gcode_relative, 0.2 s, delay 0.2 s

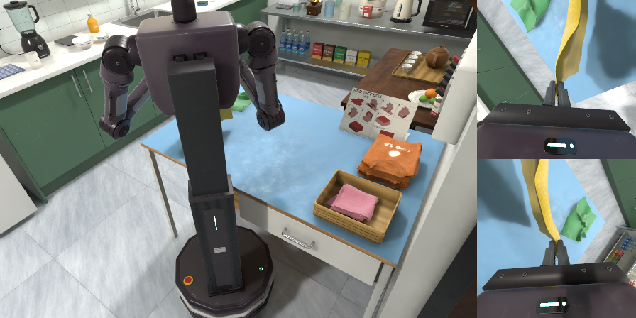R 423 -116 1080, 44 0 -90, 90 0 44, 4. L 423 102 1080, 44 0 -90, -90 0 -44, 4. Base. Camera -975 -39 1739, 77 -7 -63, -13 -99 -6

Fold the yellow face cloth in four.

T1 G91 G1 X0.0 Y0.0 Z0.0 A0.0 B0.0 C0.0 S0.0
T2 G91 G1 X0.0 Y0.0 Z0.0 A0.0 B0.0 C0.0 S0.0
